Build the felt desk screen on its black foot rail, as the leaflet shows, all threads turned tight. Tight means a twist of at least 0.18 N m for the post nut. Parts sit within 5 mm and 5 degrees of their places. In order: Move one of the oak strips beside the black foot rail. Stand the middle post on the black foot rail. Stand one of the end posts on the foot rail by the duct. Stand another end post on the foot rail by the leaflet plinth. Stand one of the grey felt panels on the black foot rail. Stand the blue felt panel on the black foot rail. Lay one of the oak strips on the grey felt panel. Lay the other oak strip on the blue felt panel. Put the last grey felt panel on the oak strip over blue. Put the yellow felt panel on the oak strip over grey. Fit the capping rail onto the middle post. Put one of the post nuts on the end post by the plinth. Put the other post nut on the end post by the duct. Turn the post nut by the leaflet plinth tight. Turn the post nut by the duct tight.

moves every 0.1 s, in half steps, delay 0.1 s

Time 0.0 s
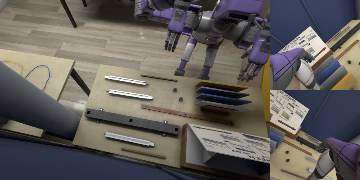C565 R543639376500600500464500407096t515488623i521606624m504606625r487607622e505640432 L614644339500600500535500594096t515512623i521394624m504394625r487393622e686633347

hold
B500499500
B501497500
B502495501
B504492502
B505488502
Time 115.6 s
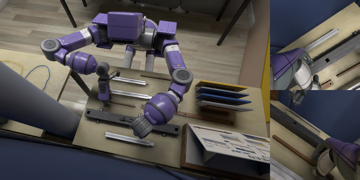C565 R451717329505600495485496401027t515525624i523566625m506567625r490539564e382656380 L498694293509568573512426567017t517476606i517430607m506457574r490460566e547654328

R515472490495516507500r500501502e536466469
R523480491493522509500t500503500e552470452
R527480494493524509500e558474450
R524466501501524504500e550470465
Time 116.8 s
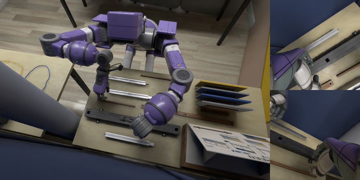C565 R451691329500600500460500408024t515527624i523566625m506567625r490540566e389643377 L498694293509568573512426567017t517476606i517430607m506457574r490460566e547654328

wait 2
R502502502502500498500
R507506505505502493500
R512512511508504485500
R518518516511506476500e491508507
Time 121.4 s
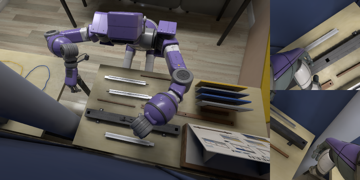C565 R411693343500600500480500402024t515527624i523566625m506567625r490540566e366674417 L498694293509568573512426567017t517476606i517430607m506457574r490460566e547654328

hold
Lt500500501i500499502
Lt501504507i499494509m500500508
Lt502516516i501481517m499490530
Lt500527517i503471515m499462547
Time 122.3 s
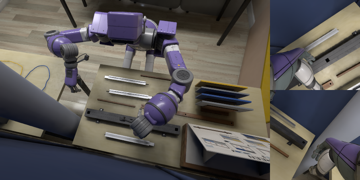C565 R411694343500600500480500402024t515527624i523566625m506567625r490540566e366674417 L498694293509568573512426567096t517509624i522395625m506399626r490460566e547654328

hold
hold
R489504491500492500500 L495502495494500499500t500495501i500505501m500507500
R475510483500482500500 L491504491487502496500t500489501i500510501m500512500
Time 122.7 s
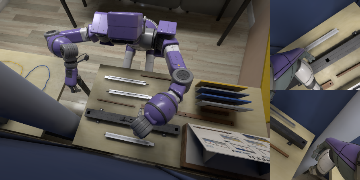C565 R411694343500600500480500402024t515527624i523566625m506567625r490540566e366674417 L498694292509568573512427567096t515512623i524394624m507394625r490460566e547654328

R471512480500480500500 L486506488483504494500t500489501i500512501m500512500e494486503
R475510483500484500500 L484508486481506495500t500488500i500512500m500512500
R484506490500490500500 L483510482477506495500t499489500i500511500m500512500
R494502497 L481512482475506495500t499488500i500511500m500512500
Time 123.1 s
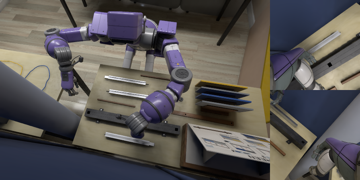C565 R405696339500600500493500400024t515527624i523566625m506567625r490540566e366674421 L495696289514576563511435575074t516498624i523409626m506409625r490460566e546652328

L479510483475506493500t500487500i500511500m500512500
L479510481475506493500t500499500i500502500m500503500
L481512480475504493500t501491499i500504499m500504499r500500499
L481514482475504493500t500501500i500502500m500502500r500500501
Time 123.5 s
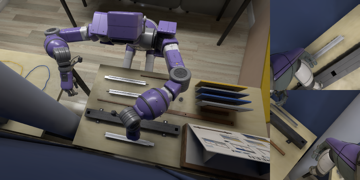C565 R405696339500600500494500400024t515527624i523566625m506567625r490540566e366674421 L491699285520586547512450586053t515487625i523419626m506420625r490460566e545651328

L481512482475506493500t500497500i500505500m500505500r500500501
L481512482475506493500t500497500i500502500m500501500r500500501
L481514482475506493500t501482497i500508499m500507498r500500498
L481514482475506493500t500499500i500502500m500501500r500500499
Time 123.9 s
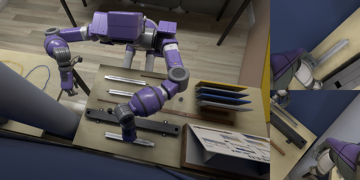C565 R405696339500600500494500400024t515527624i523566625m506567625r490540566e366674421 L488702280526592530514465593045t515483624i523423625m506424625r490460567e543651328

L481512480475506493500t500495500i500503500m500504500e488494502
L481512480475506493500t499507501i500498500m500498501r500500501e484494500
L482514484477506493500i500499500e488496502
L484516486477506493500
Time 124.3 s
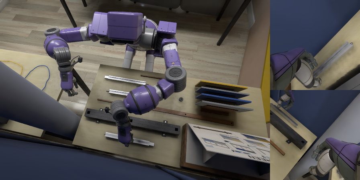C565 R405696339500600500494500400024t515527624i523566625m506567625r490540566e366674421 L484705275532594512516482597038t515479624i523426625m506426625r490460566e540650328

L486518488479506495500
L488518489481504497500
L493516495483502496500
L496514499487502496500
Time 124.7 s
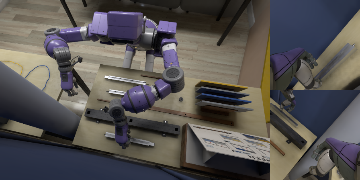C565 R405696339500600500494500400024t515527624i523566625m506567625r490540566e366674421 L481708272536593497519496598041t515481624i523425625m506425625r490460566e538650328

L498510500
hold
hold
hold
L502514498
